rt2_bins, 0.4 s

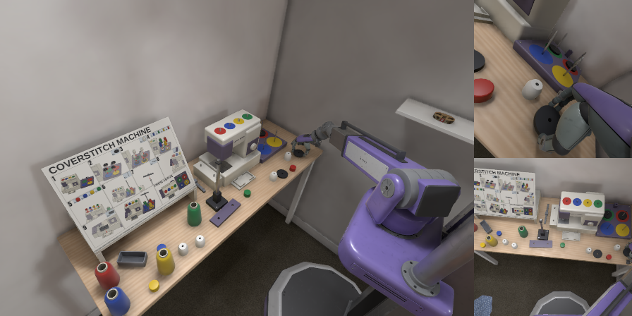R 527 -418 29, -1 0 -100, 100 5 -1, 52, tips 15 12 122, 24 80 123, 6 78 122, -8 29 70, -16 30 60. Base. Camera 203 705 921, 41 -63 -66, -79 -61 8

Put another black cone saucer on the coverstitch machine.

0 129 128 133 128 128 128 154 128 128 128 128 128 128 128 128 128 128 127 124 128 129 126 128 128 128
